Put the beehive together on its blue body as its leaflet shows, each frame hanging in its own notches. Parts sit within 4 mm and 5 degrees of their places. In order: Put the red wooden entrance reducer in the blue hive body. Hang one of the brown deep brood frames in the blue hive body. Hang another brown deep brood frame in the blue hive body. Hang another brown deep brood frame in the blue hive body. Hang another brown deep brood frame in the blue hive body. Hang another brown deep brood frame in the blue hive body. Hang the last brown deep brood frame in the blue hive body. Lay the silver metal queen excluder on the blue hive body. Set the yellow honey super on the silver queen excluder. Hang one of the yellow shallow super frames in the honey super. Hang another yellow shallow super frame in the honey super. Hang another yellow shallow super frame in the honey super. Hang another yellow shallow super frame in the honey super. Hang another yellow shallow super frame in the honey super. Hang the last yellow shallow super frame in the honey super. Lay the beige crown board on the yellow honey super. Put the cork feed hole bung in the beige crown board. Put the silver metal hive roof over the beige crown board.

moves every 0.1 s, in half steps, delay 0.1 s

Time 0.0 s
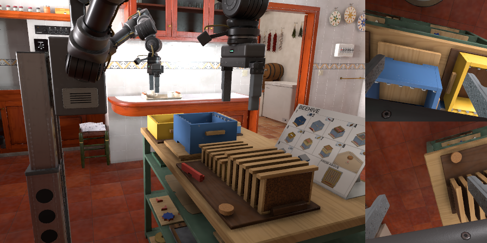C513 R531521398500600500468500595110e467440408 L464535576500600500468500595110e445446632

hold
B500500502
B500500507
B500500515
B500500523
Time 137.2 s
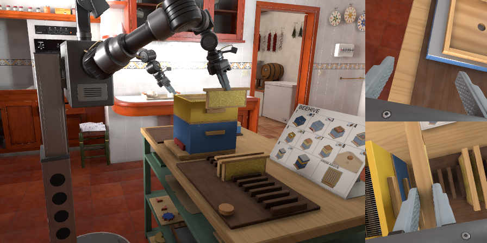C513 R546526537540591514534500406019e498461470 L484553698558579520534499406086e391479712

R461462600e500442588
R458486608e507462595
R457500611e510472601
R456506613e507480604
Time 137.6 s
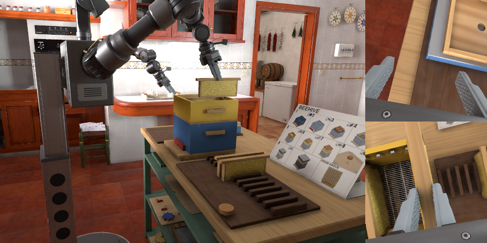C513 R538519560540591514534499406019e497447491 L484553698558579520534499406086e391479712

R457504606e503484600
R462504596e499488592
R470502575e497490571
R478502554
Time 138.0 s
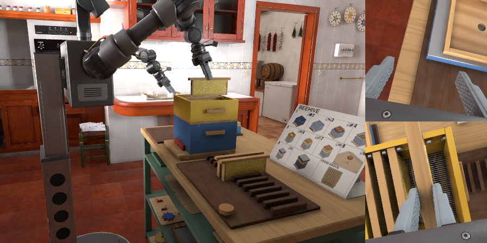C513 R531520577540591514534499406019e498445506 L484553698558579520534498406086e391479712

R487502530
hold
hold
hold
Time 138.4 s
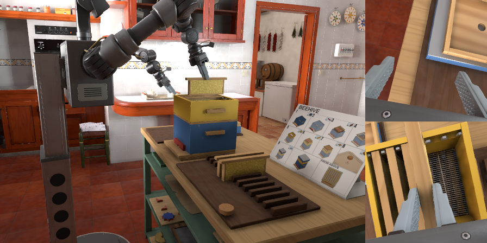C513 R529520583540591514534500406019e497444514 L484553698558579520534498406086e391479712

hold
R498514501500502500500
R498534501
R500562500
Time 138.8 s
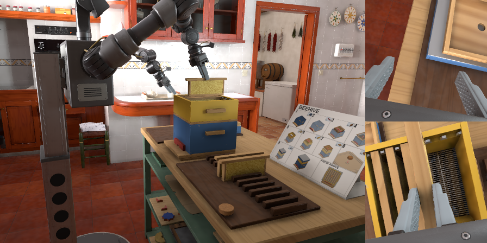C513 R529522583540591514534500406019e497444514 L483553698558579520534498406086e391479712

R502578499
R501580497
R499570498
R498552501
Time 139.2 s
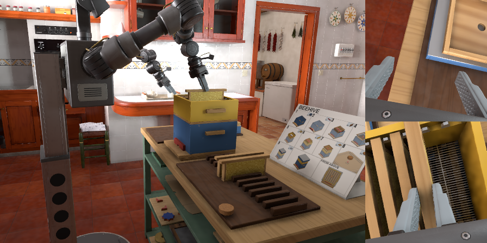C513 R529538583540591514534500406019e503454516 L484553698558579520534499406086e391479712

R498540501e510520509
R498532501e507514506
R499528498500500500515e506512504
R500516500500500500506
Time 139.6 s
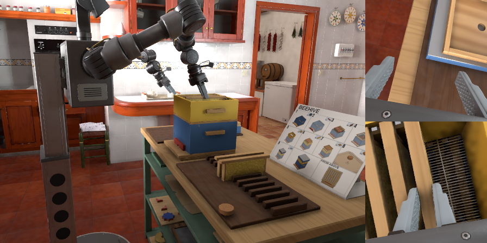C513 R529545583540591514534500406019e505457517 L483553698558579520534498406086e391479712

hold
hold
hold
hold
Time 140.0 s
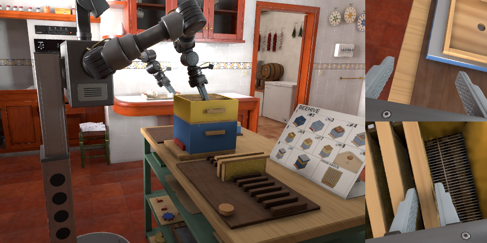C513 R529546583540591514534500406025e505458518 L484553698558579520534499406086e391479712

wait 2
R499478498
R501458493500500500506
R512448464
R527456429
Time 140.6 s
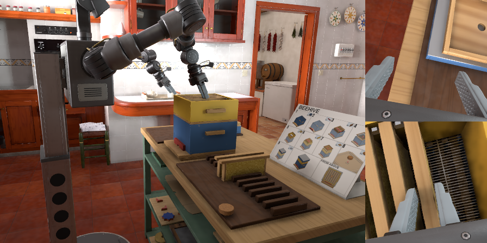C513 R529542582540591514534500406026e504456517 L484553698558579520534498406086e391479712

R541474399
R546490386e495508384
R547500383e493516385
R546504386e489524387
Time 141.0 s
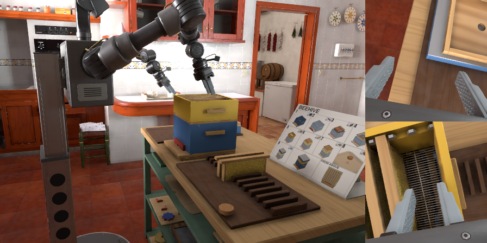C513 R535536566540591514534500406031e504455499 L483553698558579520534498406086e391479712

R543514389500500500500e487534392
R542528392e486544399
R539546395
R537560401e492574414
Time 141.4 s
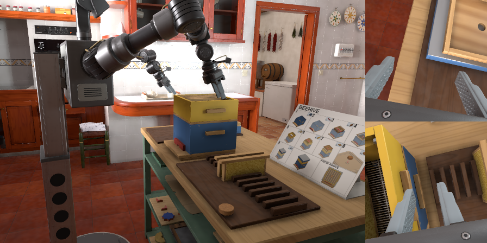C513 R545540541540591515534500406031e501464473 L483553698558579520534498406086e391479712

R533576407
R529584417e490580432
R526590421e486578438
R524588421e480572441
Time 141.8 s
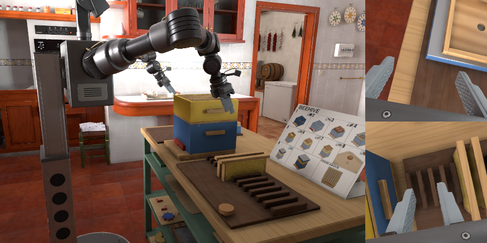C513 R551553525539591514534500406031e500476462 L484553698558579520534499406086e391479712

R526588421
R524588421
R520586436
R515580454e491552480
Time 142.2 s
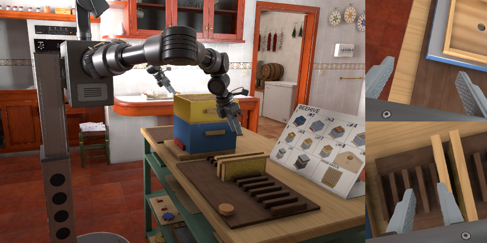C513 R556571510539591514534500406031e496489452 L484553698558579520534498406086e391479712

R509564476e496536491
R502544490e502524499
R500522500
hold
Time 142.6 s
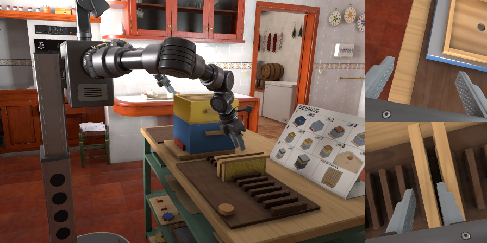C513 R558584503540591514534500406031e495496450 L484553698558579520534499406086e391479712

hold
hold
R500514500
R500528500
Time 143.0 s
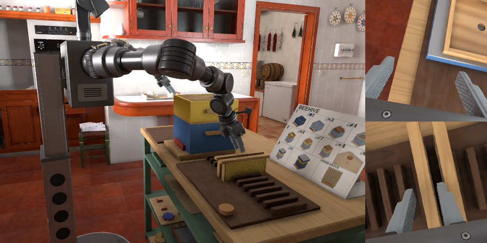C513 R558585503540591514534500406031e495496450 L484553698558579520534499406086e391479712

R500534500
R500528500
R498516501
hold
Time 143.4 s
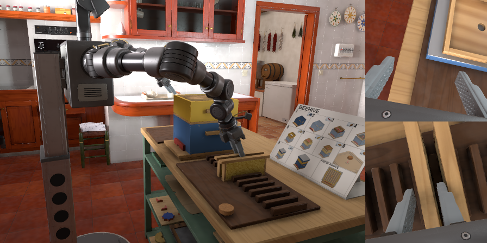C513 R558591503540591514534500406031e496499451 L484553698558579520534499406086e391479712

hold
R500500500500500500469
hold
hold
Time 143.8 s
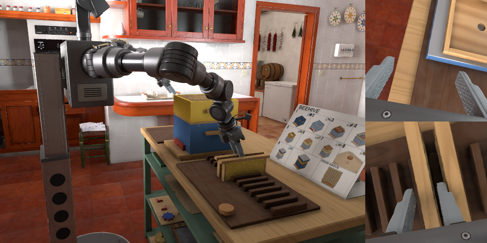C513 R558591504540591514534500406029e496499451 L484553698558579520534498406086e391479712

hold
R500496500
R500480500
R500458500
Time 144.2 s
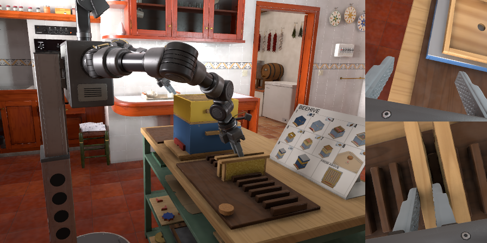C513 R558590503540591514534500406019e496499451 L484553698558579520534499406086e391479712

R499426503
R497400508
R492390521e496456500
R486392537e502450510
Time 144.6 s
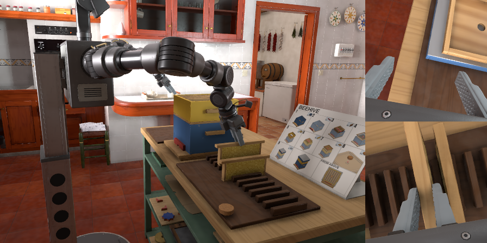C513 R558576504540591514534500406019e494495449 L484553698558579520534499406086e391479712

R484396553
R482398563
R479402566
R477402567
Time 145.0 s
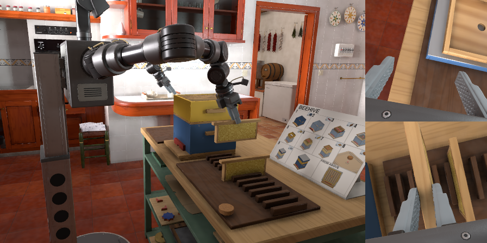C513 R554556514540591514534500406019e496486452 L484553698558579520534499406086e391479712

R476402565e514436546
R477402567e507420551
R479402566e496402556
R477404567e491404559
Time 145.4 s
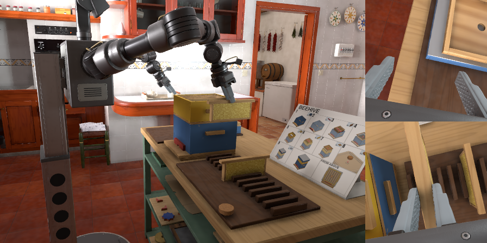C513 R550537527540591514534500406019e498473461 L484553698558579520534499406086e391479712

R474412575e487406565
R469426584e492420571
R465450594e498436580
R460474603e507456584
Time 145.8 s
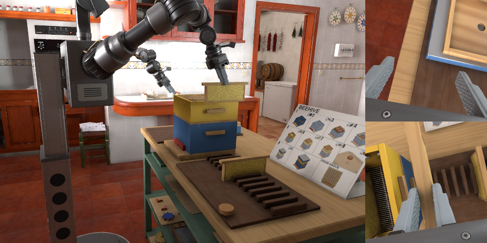C513 R545521542540591514534500406019e496455474 L484553698558579520534499406086e391479712

R456494609e510468592
R458500608e509476594
R460506597e506482587
R466504581
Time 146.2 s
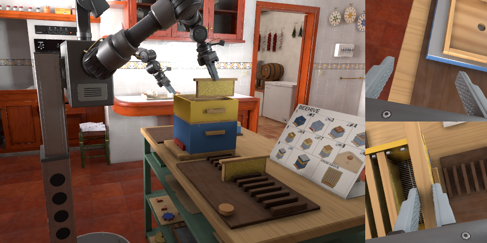C513 R537520563540591514534500406019e498448492 L484554698558579520534499406086e391479712

R474504560
R484502538e495486537
R491500519e491486519
hold
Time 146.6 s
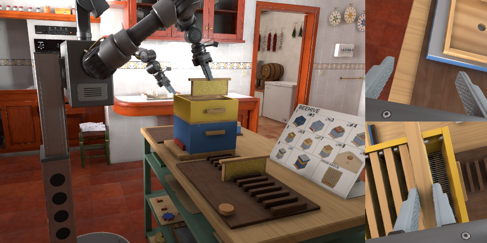C513 R532520574540591514534500406019e498445504 L484553698558579520534498406086e391479712

hold
hold
hold
R500516500
R500534500500498500500
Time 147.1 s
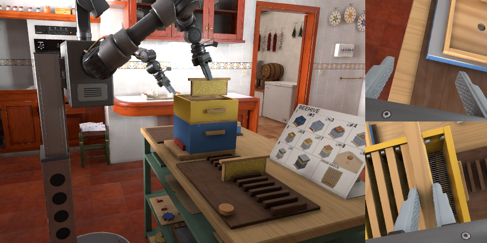C513 R532520574540591514534500406019e498445505 L484553698558579520534499406086e391479712

R500560500
R500576500
R500580500
R500572500
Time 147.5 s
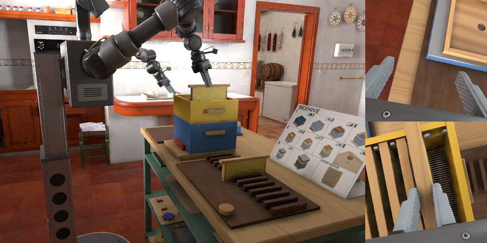C513 R532530574539591514535500406019e501450506 L483553698558579520534498406086e391479712

R500554500
R497542499e510520509
R498532501e508512508
R498526501500500500514
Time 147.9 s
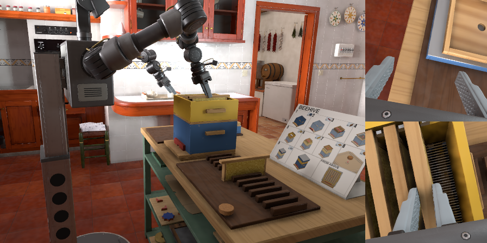C513 R532542574539591514534500406019e505456508 L484553698558579520534498406086e391479712

R500514500500500500506
hold
hold
R499500498
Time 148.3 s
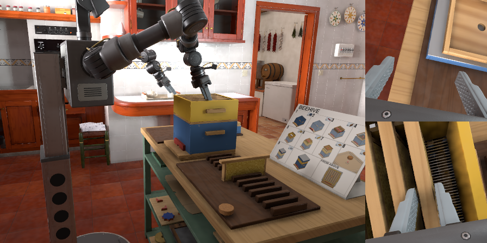C513 R532546574539591515535500406025e506458509 L484553698558579520534498406086e391479712

hold
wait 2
R500480500
R502460495500500500506
R513448466
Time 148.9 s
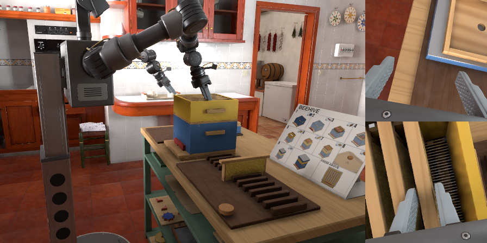C513 R532545574539591515535500406025e506458509 L484553698558579520534499406086e391479712

R526454431
R539472402
R545492390e488514394
R547508385e485524393
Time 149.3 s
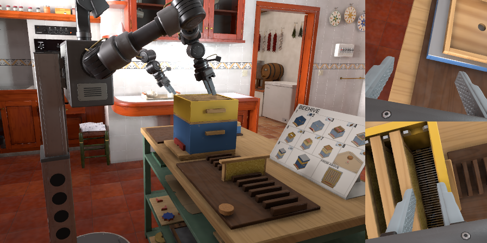C513 R536536564540591515535500406031e503455496 L483553698558579520534498406086e391479712

R545516388e485532397
R540528393
R537542396e490568404
R537558401
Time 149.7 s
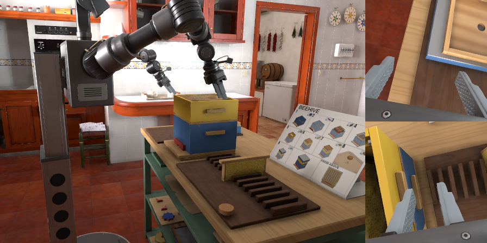C513 R546540539539591515535500406031e500465471 L484553698558579520534498406086e391479712

R536570403
R532576409e484576430
R529578413
R527578414
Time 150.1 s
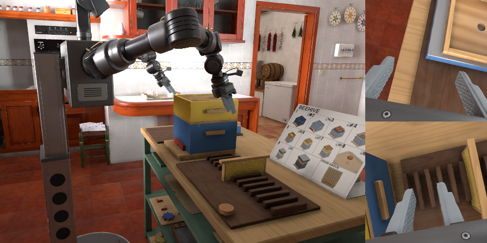C513 R552552523539591515535500406031e498476460 L484553698558579520534499406086e391479712

R527576414e473566444
R529578413
R528578415
R524578430
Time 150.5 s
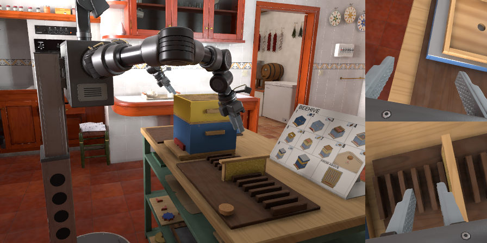C513 R558569503539591515535500406031e493491448 L484553698558579520534498406086e391479712

R515574450
R508558474
R502542490
R500522500
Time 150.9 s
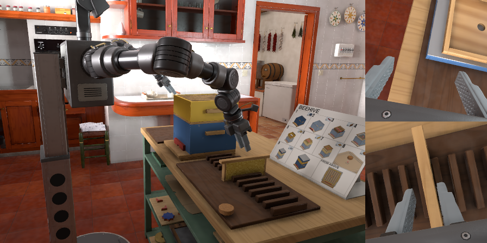C513 R561582494539591514534500406031e492496446 L484553698558579520534499406086e391479712

hold
hold
hold
R500514500
R500528500501502497500
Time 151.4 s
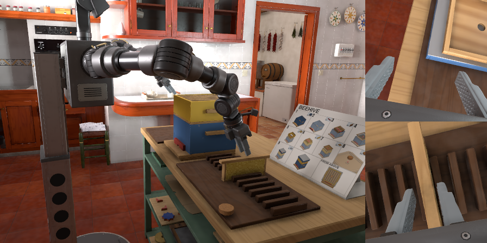C513 R561585494539591515535500406031e492497446 L484553698558579520534499406086e391479712

R500534500
R500528500
R500516500
hold
